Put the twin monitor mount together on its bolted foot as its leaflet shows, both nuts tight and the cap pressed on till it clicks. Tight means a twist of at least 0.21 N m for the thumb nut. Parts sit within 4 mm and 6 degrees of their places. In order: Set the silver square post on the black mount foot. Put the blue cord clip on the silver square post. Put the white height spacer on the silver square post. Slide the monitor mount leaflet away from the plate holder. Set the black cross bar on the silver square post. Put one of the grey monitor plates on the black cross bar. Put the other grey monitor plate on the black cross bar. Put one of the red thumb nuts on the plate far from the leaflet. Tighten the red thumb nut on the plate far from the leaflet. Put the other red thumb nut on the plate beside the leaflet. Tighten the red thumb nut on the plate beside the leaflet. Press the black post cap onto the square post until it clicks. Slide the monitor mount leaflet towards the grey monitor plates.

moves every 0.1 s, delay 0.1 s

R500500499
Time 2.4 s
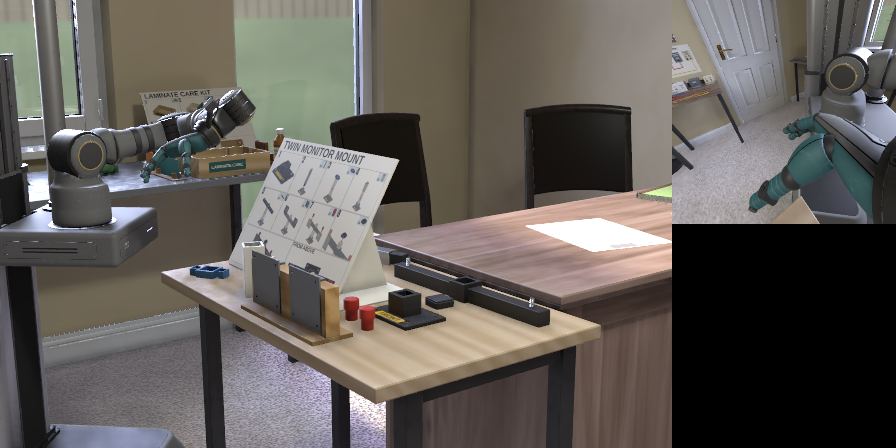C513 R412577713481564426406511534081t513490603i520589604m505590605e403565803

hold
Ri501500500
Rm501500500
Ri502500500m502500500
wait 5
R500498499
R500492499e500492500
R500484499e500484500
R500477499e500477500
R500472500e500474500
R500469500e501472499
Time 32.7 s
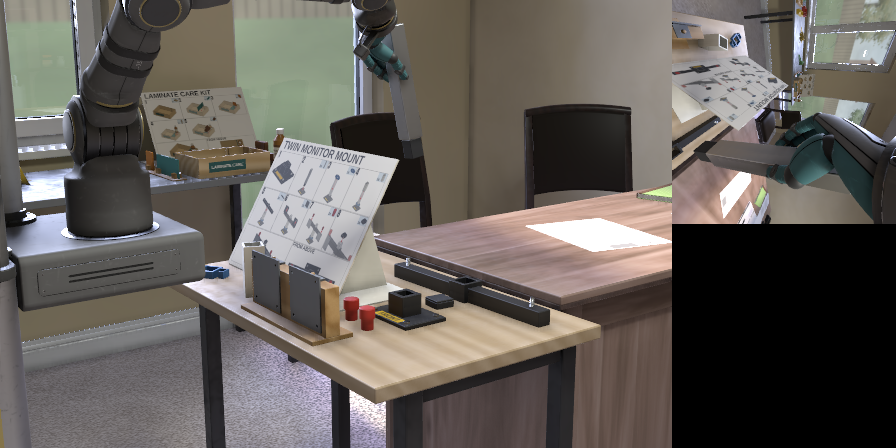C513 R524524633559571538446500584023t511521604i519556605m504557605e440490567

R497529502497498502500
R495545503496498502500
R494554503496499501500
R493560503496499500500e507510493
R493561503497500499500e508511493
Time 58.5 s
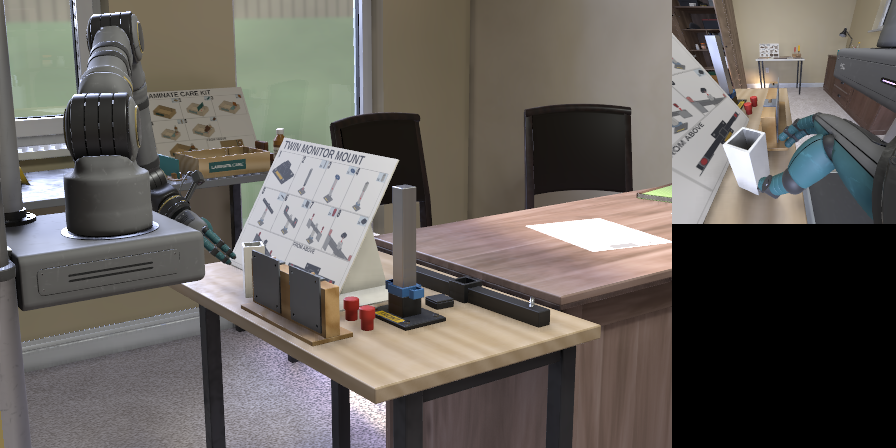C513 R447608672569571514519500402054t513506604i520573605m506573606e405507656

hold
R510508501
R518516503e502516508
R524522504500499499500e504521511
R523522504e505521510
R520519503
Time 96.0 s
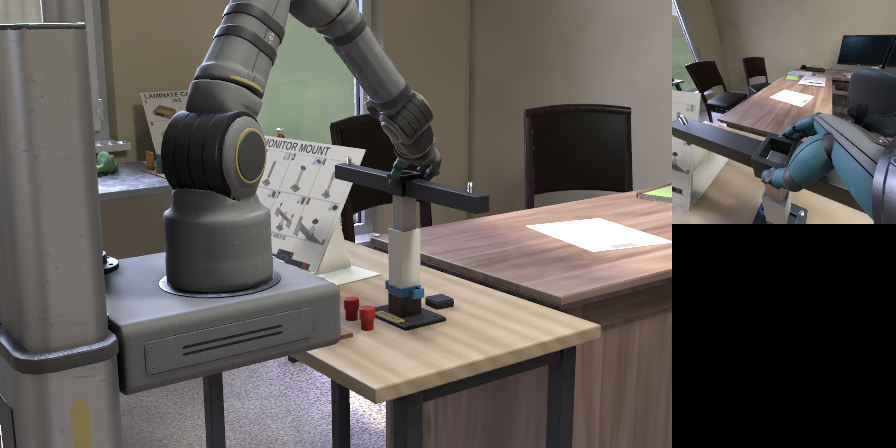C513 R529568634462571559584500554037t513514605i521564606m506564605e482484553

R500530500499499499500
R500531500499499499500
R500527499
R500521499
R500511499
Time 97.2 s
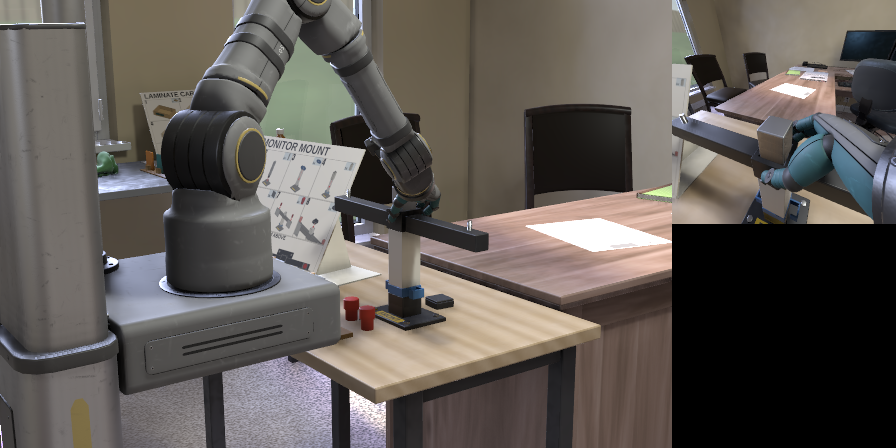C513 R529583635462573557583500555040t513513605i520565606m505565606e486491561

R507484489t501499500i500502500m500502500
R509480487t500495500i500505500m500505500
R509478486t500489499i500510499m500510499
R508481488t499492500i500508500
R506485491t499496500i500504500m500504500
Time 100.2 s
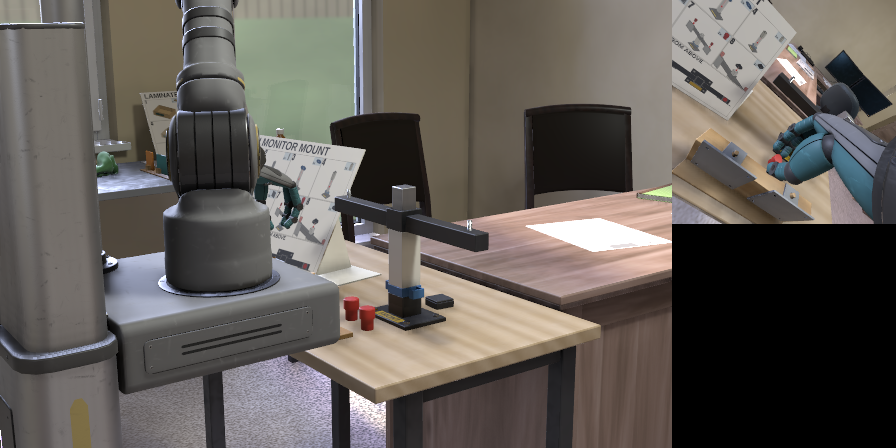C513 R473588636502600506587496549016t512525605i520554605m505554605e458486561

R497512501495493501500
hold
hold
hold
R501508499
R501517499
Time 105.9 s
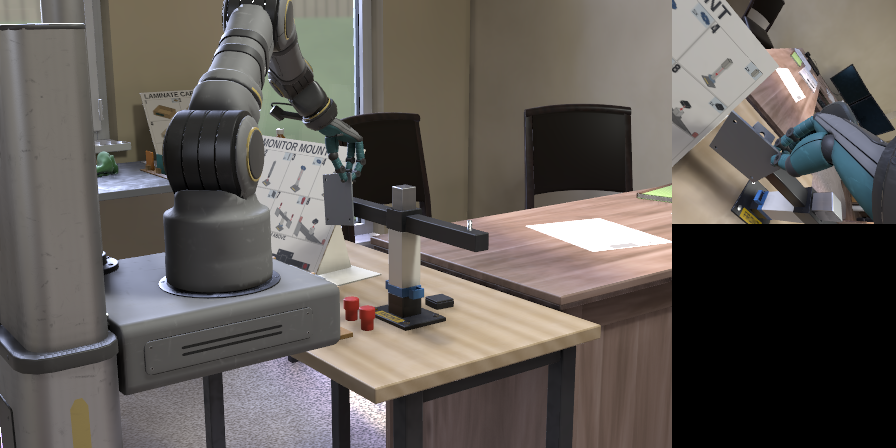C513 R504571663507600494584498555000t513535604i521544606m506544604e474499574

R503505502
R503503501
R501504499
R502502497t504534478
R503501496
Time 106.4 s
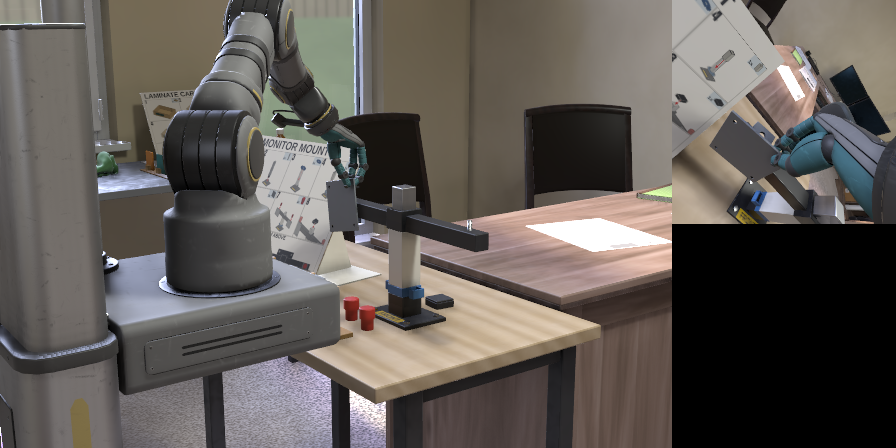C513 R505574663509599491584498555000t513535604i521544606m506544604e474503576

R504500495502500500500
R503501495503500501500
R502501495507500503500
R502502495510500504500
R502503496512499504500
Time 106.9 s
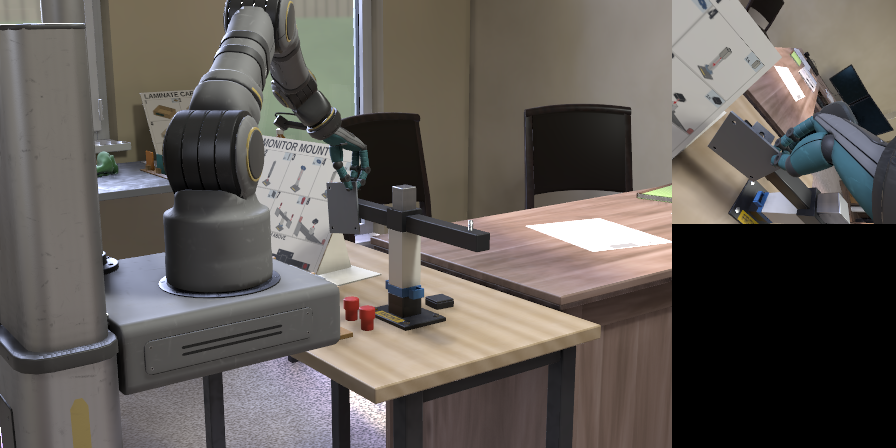C513 R506575662507600497584496555000t513535604i521544606m506545604e474500574

R501505497512499504500
R500506499509500504500
R500507499506500502500e495498500
R500507500e495502503
R500507501500500499500e496504505
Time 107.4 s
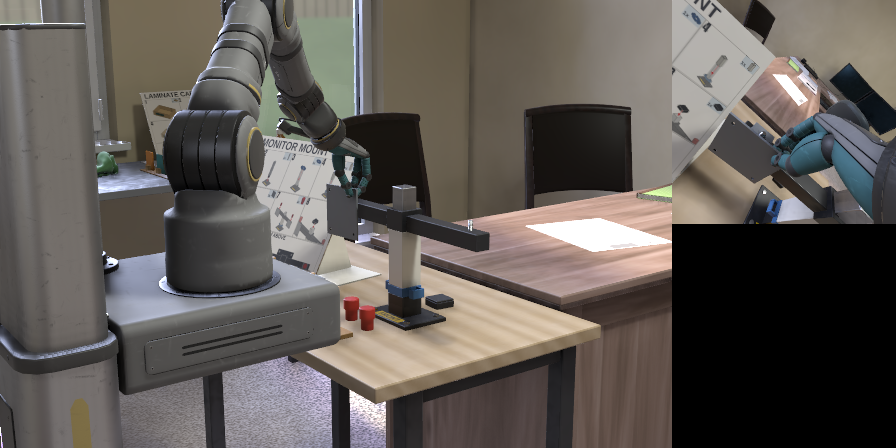C513 R506578662502599511584492554000t513535604i521544605m506545604e474496571

R499507502498500499500
R499506503497500498500
R498505503496500497500
R498504503
R499502501498500498500
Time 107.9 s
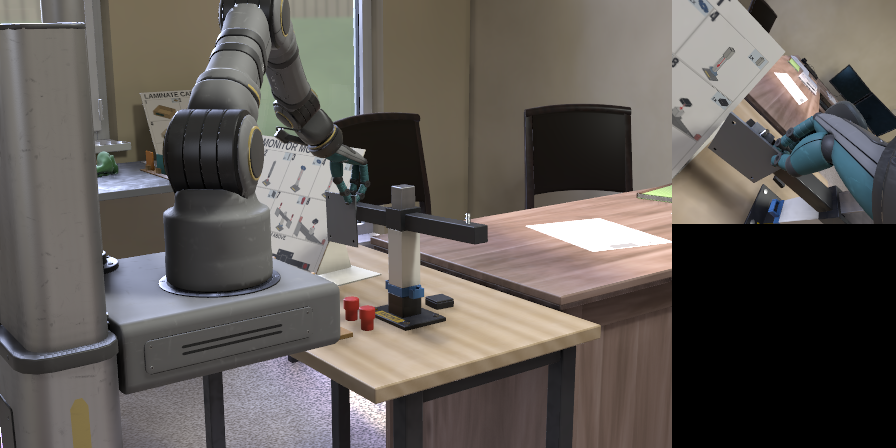C513 R506581663505600507583492555000t513535604i521544605m506544604e473499574

hold
hold
hold
R500499500t502519491i496489495m499492495
R500497500t499500500i500499500m500499500
Rt500499500i500501500m500501500
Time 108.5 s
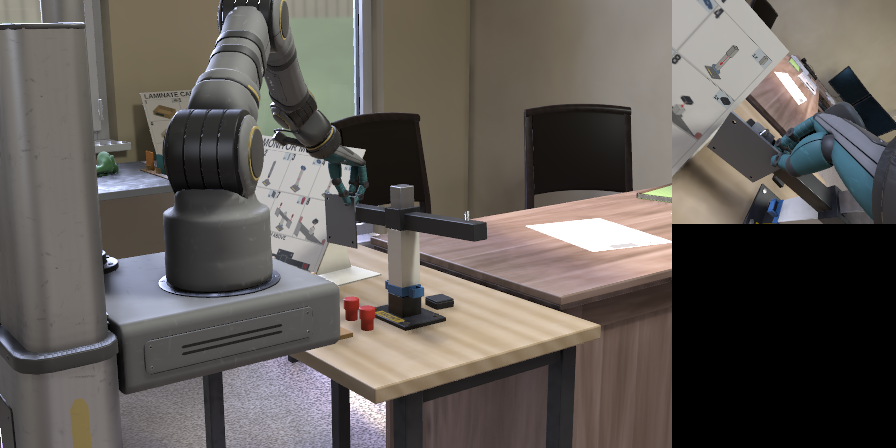C513 R505582663507600506583491555000t513535604i520544606m506545604e472500575

R501494499t500499500i501501500m500501500
R500484498t500499499i500502499m500502499
R499473497t500498499i500503499m500503499
R498469497t500492500i500510500m500508500
R499473498i500508500m500506501
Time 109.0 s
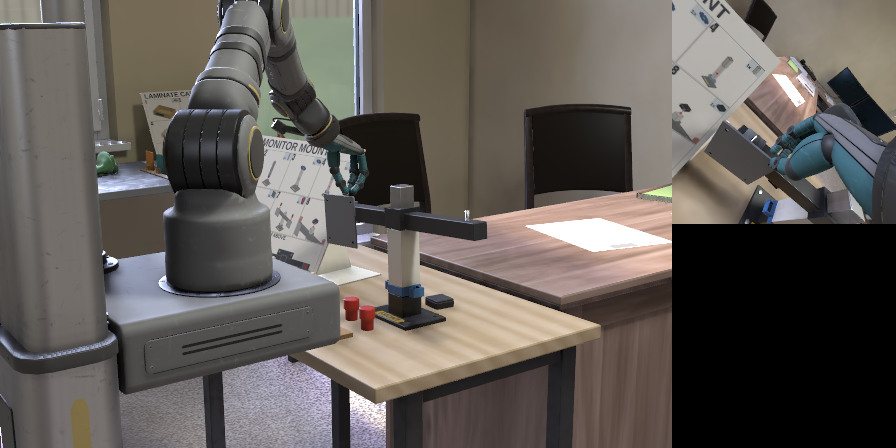C513 R505575663506600506583491555003t512531604i521547605m506548604e472498573

R500483499t500494501
Rm499502501
hold
hold
R498496488500496507500
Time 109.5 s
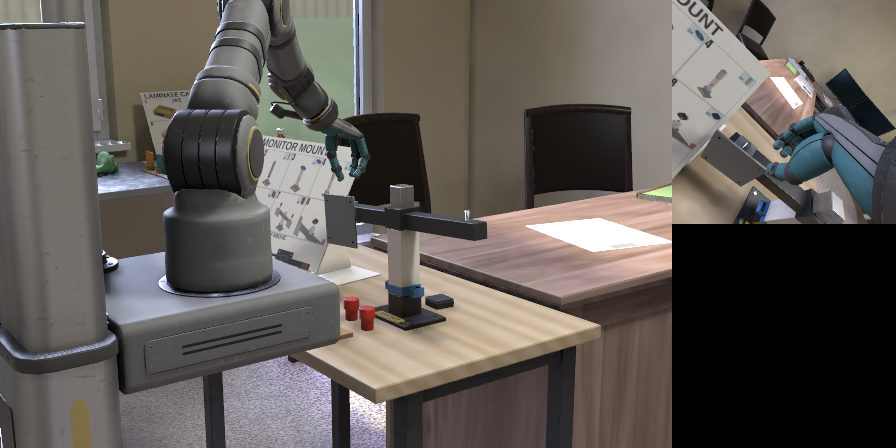C513 R505569663506600506583491555017t512524605i521554605m505554605e473495571

R494492476500493514500
R488487461500491517500i499500500
R483487451500491516500
R479489445498494511500
R476495444497498505500
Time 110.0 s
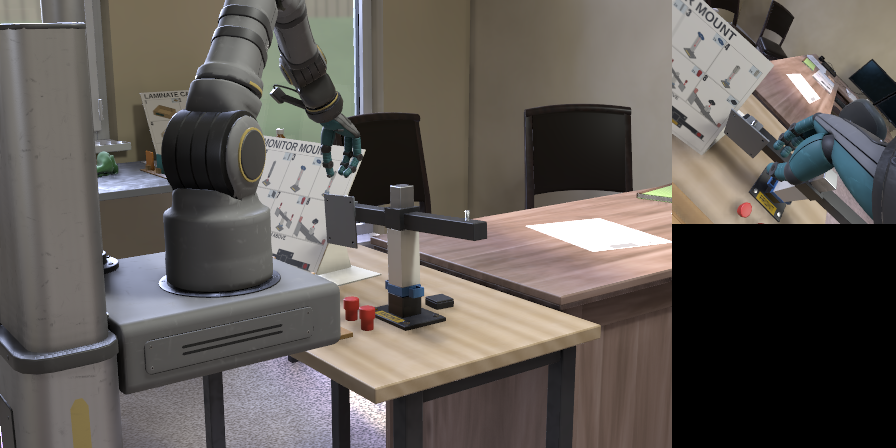C513 R499565648486599506577507563017t512524605i520554605m505554605e477486558

R473508448496503497500
R472522455496506492500
R473535464497506491500
R475544471497505491500
R480547478498504493500e488508520
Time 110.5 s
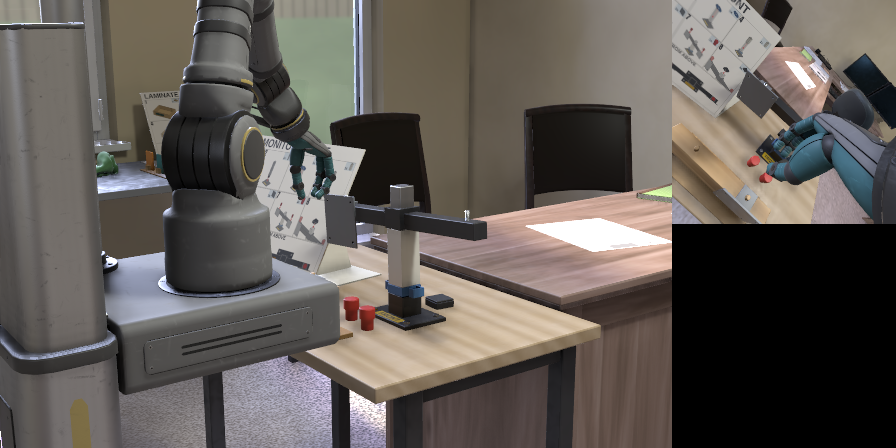C513 R487574627493600502581504559017t512524605i520554605m505554605e469478546

R485545484499503495500
R491537490499503497500
R495528494499502498500
R498516497500501499500
hold
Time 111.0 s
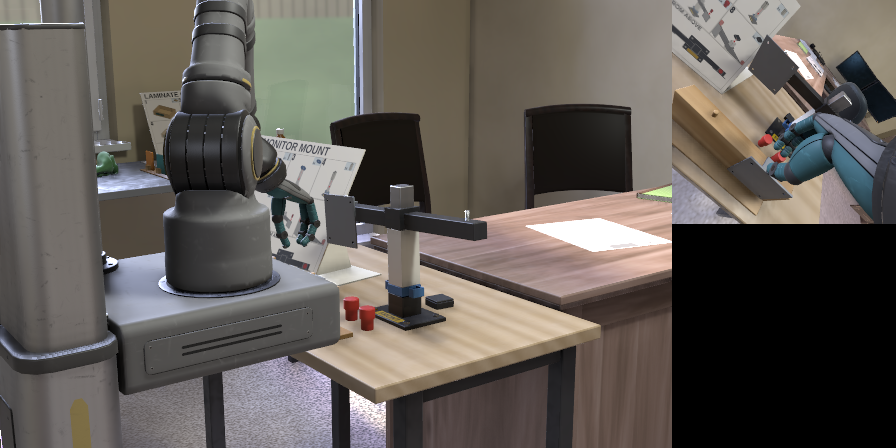C513 R481591622500600500583500555017t512524605i520554605m505554605e465482555

hold
hold
R501508501
R501517501
R502522501500500499500
R502522500
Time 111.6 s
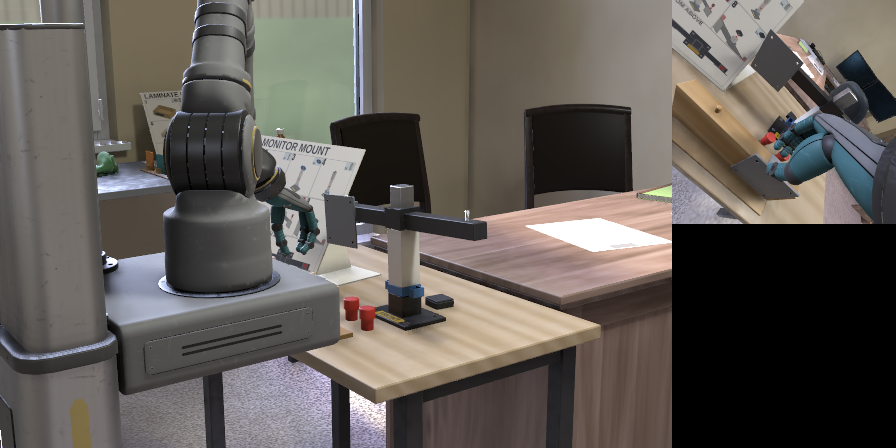C513 R481595622500600500584500555017t512524605i520554605m505554605e465485559

R501519500
R501515500
R501509500
hold
hold
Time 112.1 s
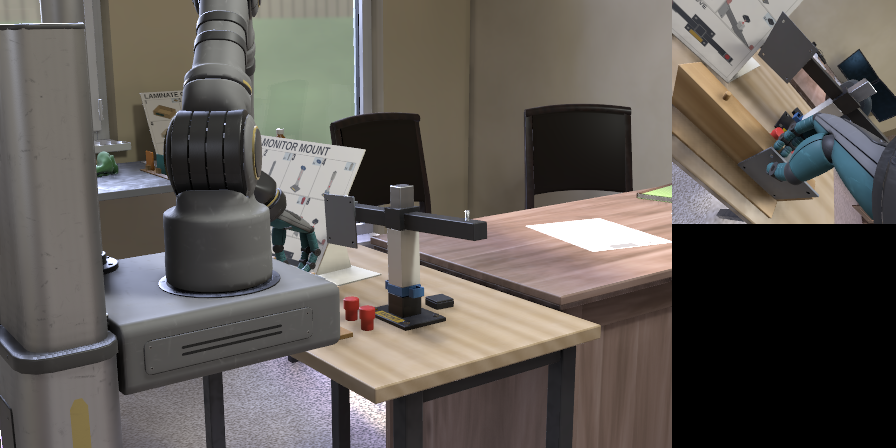C513 R481603622501600500584499555017t512524605i520554605m505554605e465489565

hold
R501499499t500506500i500496500m500495500
hold
Ri500496500m500494500
Rt500505500i500495500m500494500
Rt500505500m500494500
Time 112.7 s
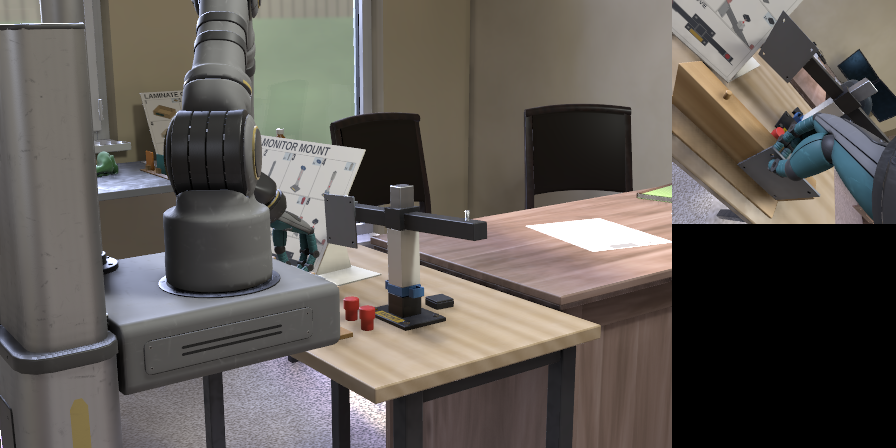C513 R481603622501600500584499555008t512529605i520551605m505550606e465489565

Rt500505500i500495500m500494500
Rt500505500i500495500
Rt500500499i500495500m500499499
Rt501509497i499497499m500495497
Rt503524489i498491495m499488493
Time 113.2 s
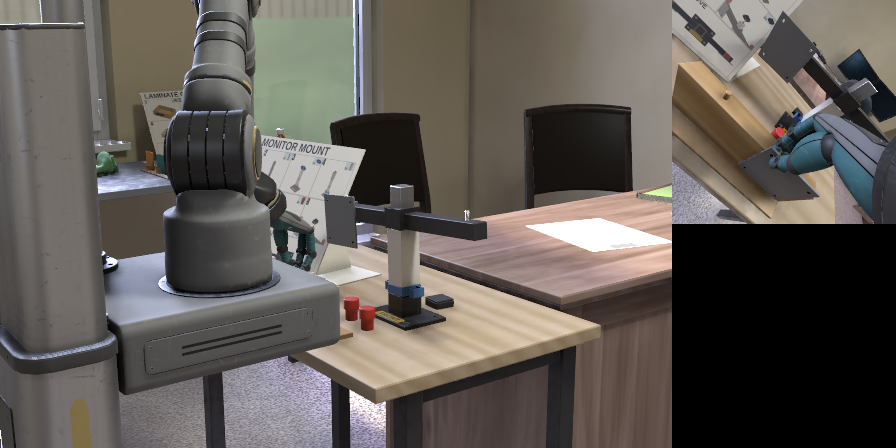C513 R482603622501600500584499555000t512532605i520545606m505545607e465489565

Rt505537478i496485491m498482488
Rt506539475i496483490m498480487
R501499500499501499500
R500498500497501498500t506537476
R500498501494500496500
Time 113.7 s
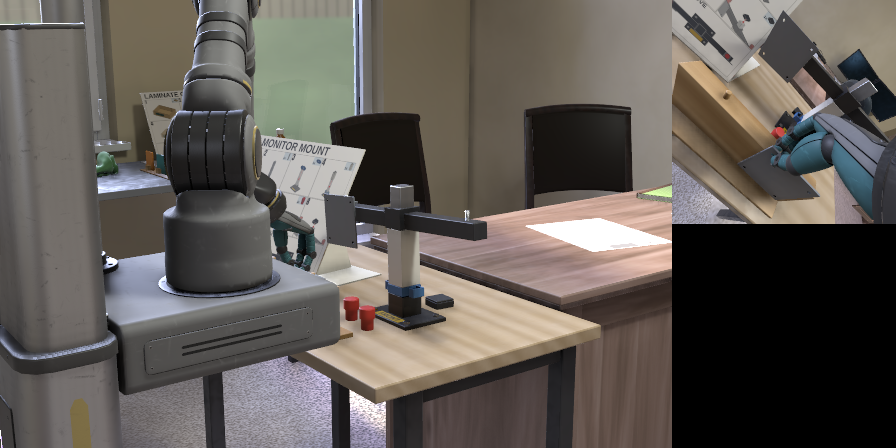C513 R482603622502600500584499555000t512535604i520544605m505544605e465489565

R500498501493500496500
R500498501493500496500
R500497500493500496500
R500495500493500496500
R500493500494500497500
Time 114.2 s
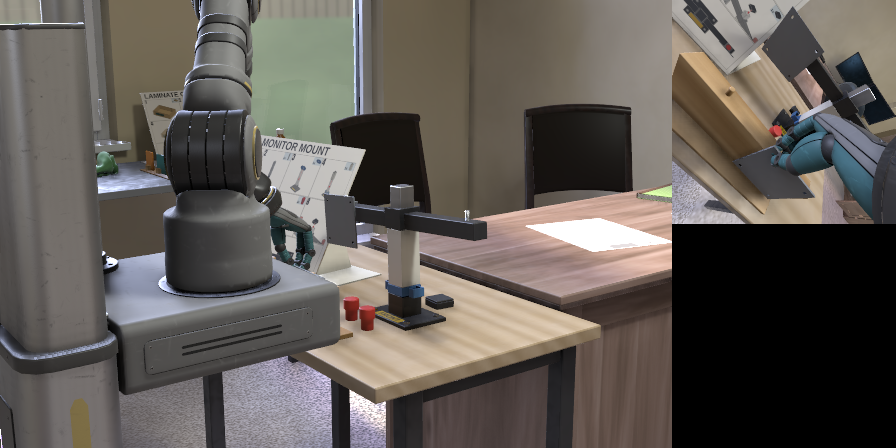C513 R481603622508599490584499555000t512535604i519544605m505544606e464491567

R500490499
R501488499
R503480497497501502500
R506472492493503506500
R510463484489503509500
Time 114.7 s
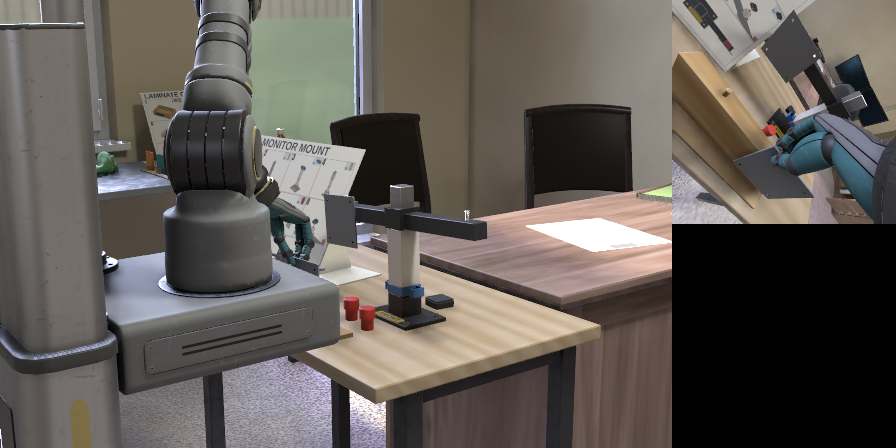C513 R481598622510598484584501554000t513535604i519544605m505544606e465489565

R515457474488503510500
R523456467489502508500
R531460464490501504500
R541469469492500500500
R551478478494498496500
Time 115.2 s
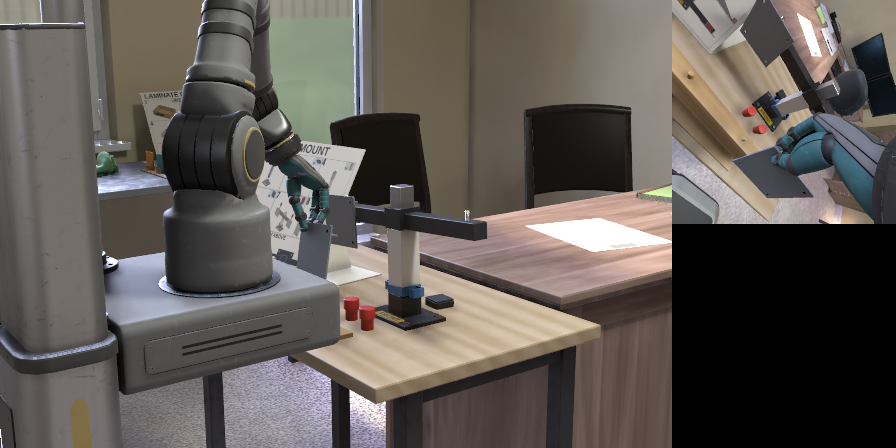C513 R489580610497595468585519550000t513535604i519544605m505544606e470480549

R558485487496498493500
R562488495498497492500
R562489499500497491500
R562490501500497491500
R560491502501497491500
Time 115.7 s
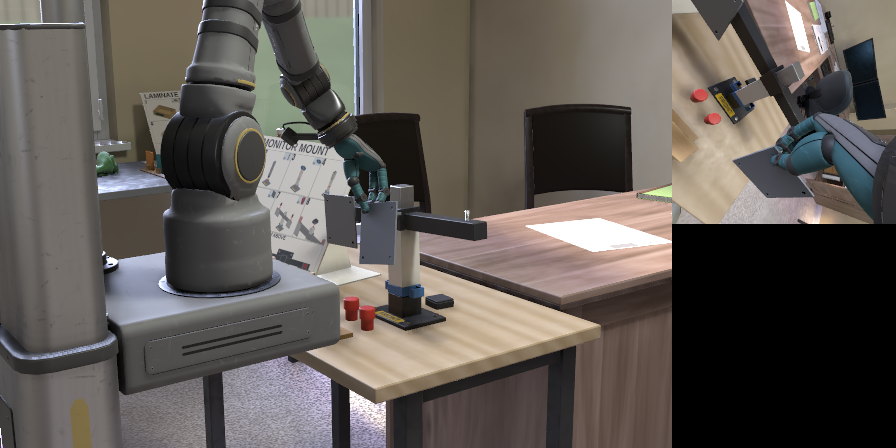C513 R515573604507593464584514552000t513535604i519544605m505544606e473478544

R556492503501497491500
R546495503502497491500e507505509
R534500503502498491500
R521503502502498492500
hold
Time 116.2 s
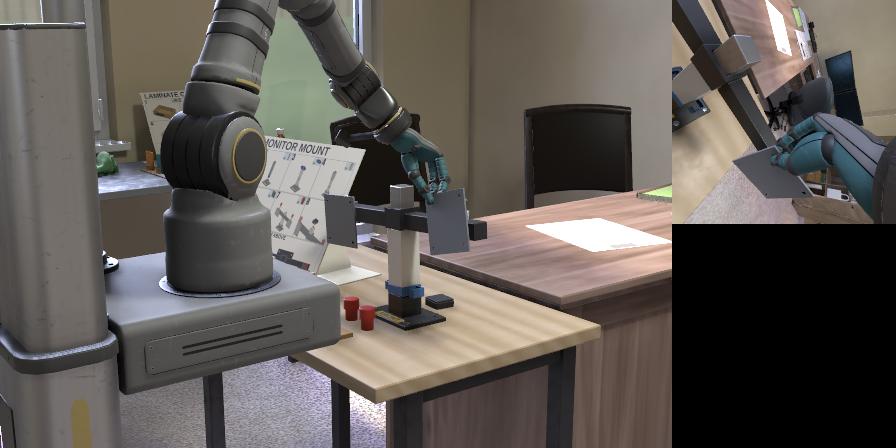C513 R539570605521592466583502555000t513535604i519544605m505544606e478481548

hold
hold
R503501502499499501500
R505504505498499501500
R505505505498499501500
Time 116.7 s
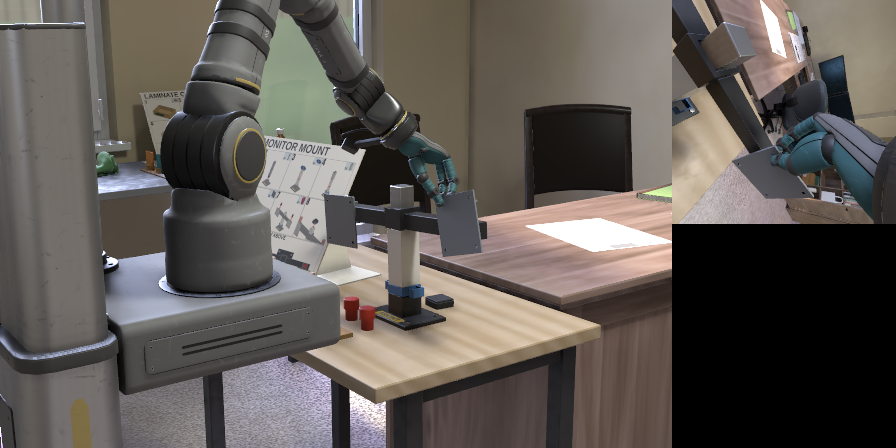C513 R541571606525591467583498556000t513535604i519544605m505544606e479481549

R503505503
R502504500i496483491m498479486
R501504499
R502503498
R503501497
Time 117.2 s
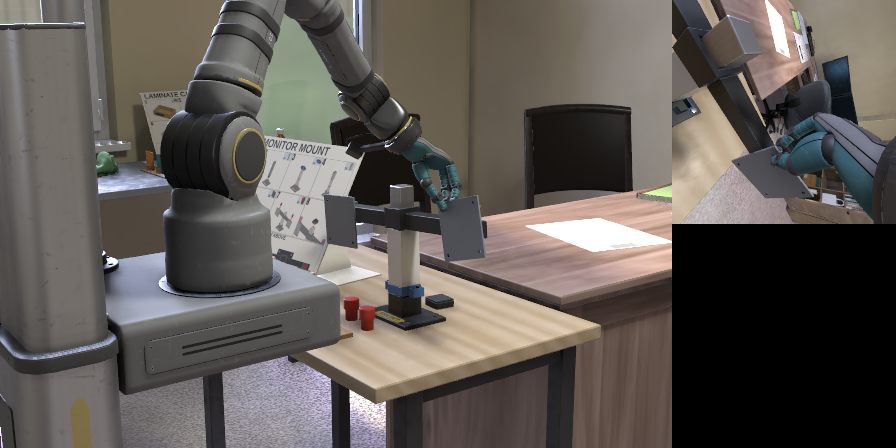C513 R543574607524591466582500557000t513535604i520544605m505544606e480483552

R503500495501500500500
R503499495503500501500
R502497496506500502500
R502497497510499504500
R501497497512499504500
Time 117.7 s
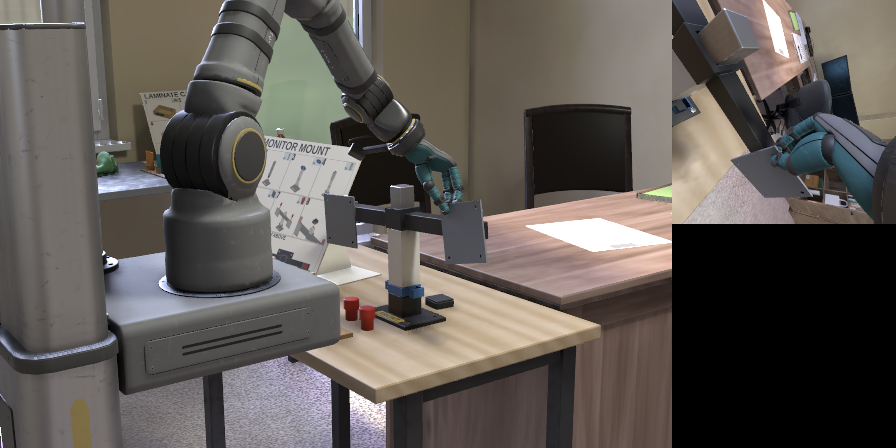C513 R543574606523592469582498557000t513535604i520544605m505544606e480482550

R501498498512499504500
R500500499509500503500
R500504499505500503500
R501506499503500502500
R501508498502500501500
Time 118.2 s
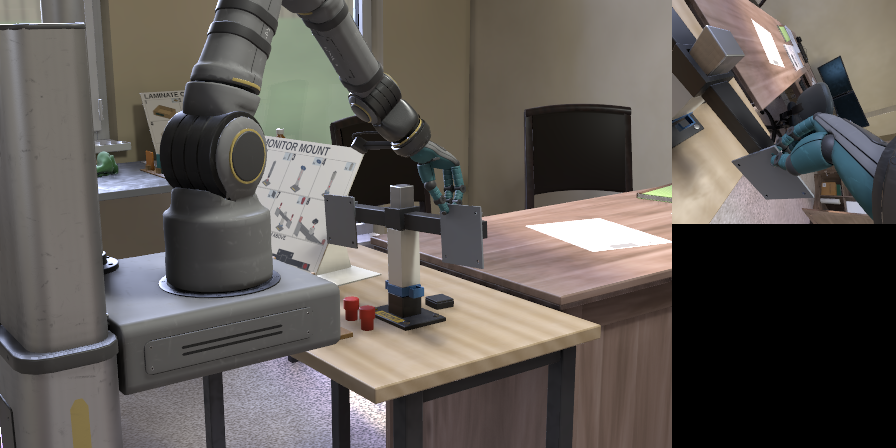C513 R543575606518597484582494557000t513535604i520544605m505544606e480480546

R502508497502500501500
R503507496503500502500
R503506495504501503500
R503505495504501503500
R502504497
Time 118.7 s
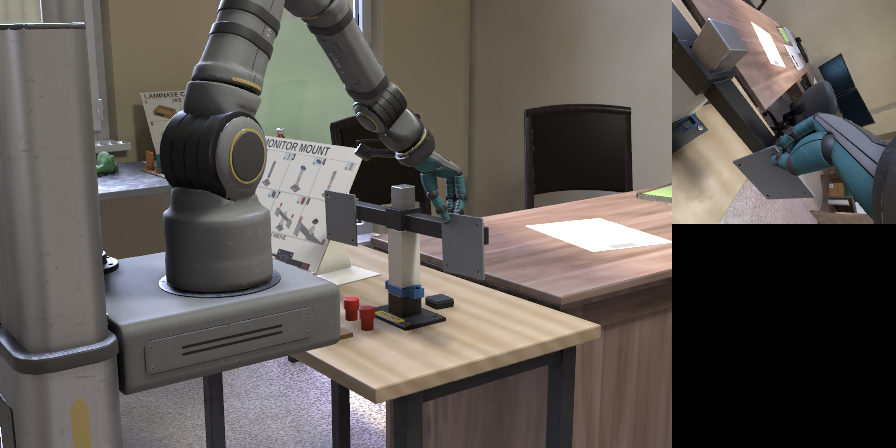C513 R544578605515598489582494557000t513535604i520544605m505544606e481481547

R501502498
hold
hold
hold
R501498500t503529484i497488494m498484489
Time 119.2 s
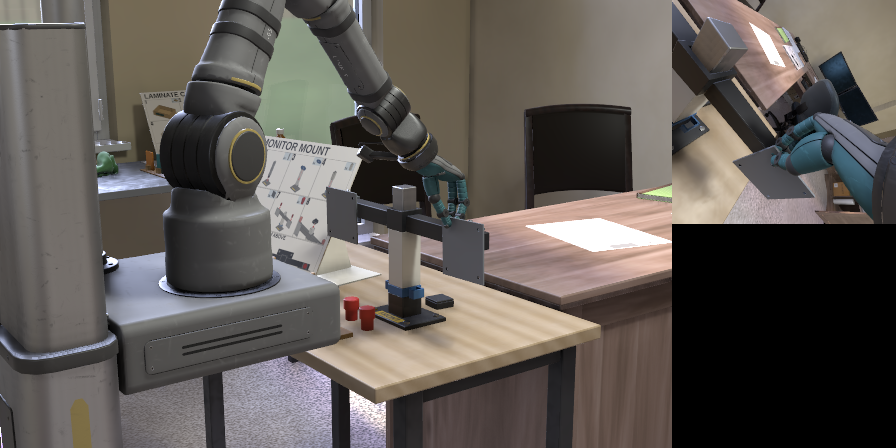C513 R544579604513599491582494556000t513535604i520544605m505544606e481481547

R500497500t501511496i499496498m499494497
R500496500t500499500i500501500m500501500
R500495500t500499500m500501500
R498485501t500498500i500502500m500502500
R497474502i500502500
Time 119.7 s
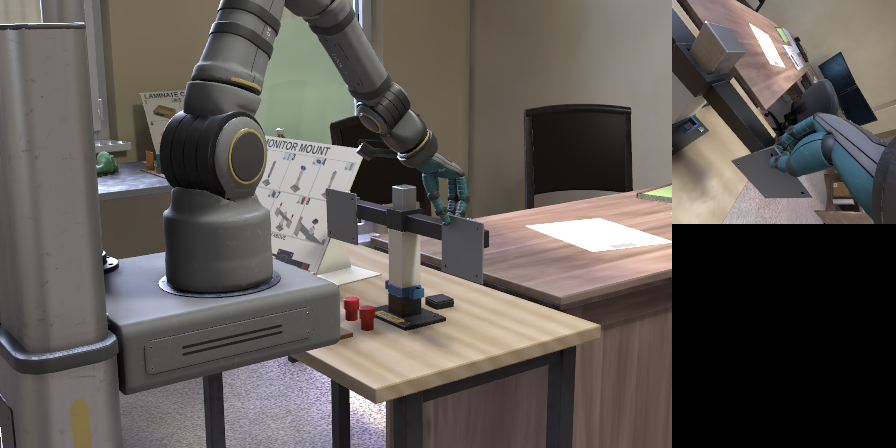C513 R544578604513599491582494556001t513532605i521546605m505546606e481481546

R496470502t500495499i500506500m500507499
R496474502t500492500i500508500m500508499
R498484501t500493500i500506500
hold
Rm500501500
